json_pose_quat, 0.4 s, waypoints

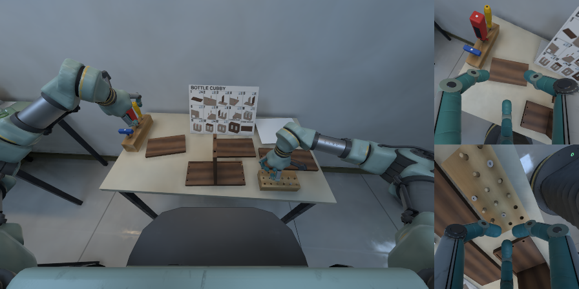R 442 -245 105, 0 0 -100, -47 88 0, 20, tips 0 -18 133, 16 9 132, -15 9 133. L 575 337 340, 60 10 -80, 65 -64 41, 64, tips 0 40 146, 35 -20 146, -35 -20 147. Base. Head 0 49. Camera 104 0 687, 66 0 -76, 0 -100 0
{"right": {"position": [0.442, -0.245, 0.105], "rotation": [0.000, -0.241, 0.971, 0.000], "gripper": 0.020, "thumb": [0.000, -0.018, 0.133], "index": [0.016, 0.009, 0.132], "middle": [-0.015, 0.009, 0.133]}, "left": {"position": [0.575, 0.337, 0.340], "rotation": [0.090, 0.854, 0.412, 0.306], "gripper": 0.064, "thumb": [0.000, 0.040, 0.146], "index": [0.035, -0.020, 0.146], "middle": [-0.035, -0.020, 0.147]}, "base": [0.000, 0.000, 0.000], "head": [0.001, 0.851]}

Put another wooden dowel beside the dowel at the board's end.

{"right": {"position": [0.412, -0.285, 0.070], "rotation": [0.000, -0.246, 0.969, 0.000], "thumb": [0.000, -0.017, 0.133]}}
